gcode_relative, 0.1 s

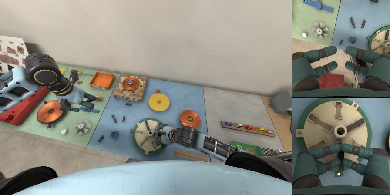R 270 -80 50, 28 41 -87, 95 -26 18, 0, tips 19 -6 109, 19 7 108, -19 10 110, -19 -10 110. L 357 257 251, 0 0 -100, 0 -100 0, 14, tips 19 15 109, 19 -15 109, -19 -15 109, -19 15 109. Base. Head -4 57. Camera 122 -3 672, 54 -4 -84, -6 -100 0

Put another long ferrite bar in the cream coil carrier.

T2 G91 G1 X0.0 Y0.0 Z0.0 A0.0 B0.0 C0.0 S14.7
